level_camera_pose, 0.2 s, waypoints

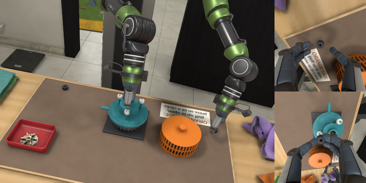R 41 576 619, 1 100 10, 10 -10 99, 12, tips 0 -15 145, 12 15 147, -12 14 146. L 379 690 653, 5 99 9, -55 10 -83, 50, tips 0 34 145, 12 -33 147, -12 -33 146. Base. Camera 740, 8 65 75, 99 -12 0
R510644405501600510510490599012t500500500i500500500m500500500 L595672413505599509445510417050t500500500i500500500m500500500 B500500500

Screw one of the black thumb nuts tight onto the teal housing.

R510649405501600510510490599000t500508497i500493498m500494498
